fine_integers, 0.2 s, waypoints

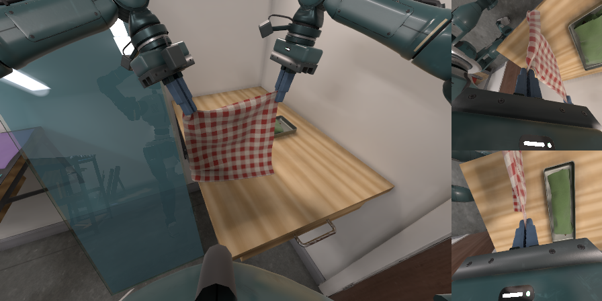R 544 -157 1050, -6 19 -98, 94 33 0, 2. L 468 65 1061, -24 -40 -88, 83 -56 3, 3. Base. Head -2 42. Camera 113 -3 1251, 74 -3 -67, -4 -100 0
54414,-15662,104953,-17233,-24228,-1778,195,46756,6491,106091,25005,13110,-5970,347,0,0,0,-366,7313

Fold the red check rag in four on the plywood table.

51786,-16567,107452,-17168,-24160,-1692,295,44049,5599,108679,24947,13155,-6361,611,-9,3,9,-370,7314
